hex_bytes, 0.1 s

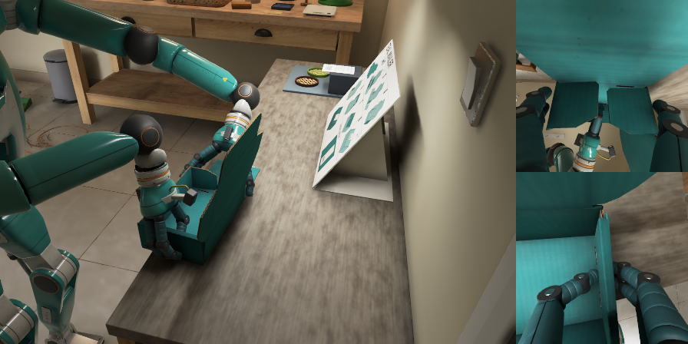R -148 564 549, 20 95 -23, -38 -14 -92, 5, tips 0 -12 142, 12 10 146, -12 11 145. L -83 552 749, -26 62 -74, 94 1 -33, 126, tips 0 81 141, 12 -78 144, -12 -83 142. Base. Camera 1383, 1 57 82, 100 -2 0

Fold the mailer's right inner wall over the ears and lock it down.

800800800800800800FFF8008207E38007E27E38007E97EE85E800790800800800000800800800800800800800816815800800800
